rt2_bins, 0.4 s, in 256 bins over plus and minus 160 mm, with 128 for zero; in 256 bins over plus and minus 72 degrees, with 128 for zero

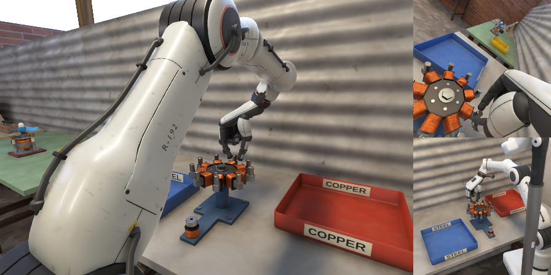R 654 236 161, -1 0 -100, -17 99 0, 7, tips 22 46 177, 22 87 178, 9 62 106, -14 57 94, -31 55 85. Base. Camera 33 -207 414, 71 66 -24, 67 -74 -3

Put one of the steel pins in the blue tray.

0 128 128 127 128 128 128 250 128 132 127 128 126 128 128 128 128 128 128 128 128 128 128 128 128 128
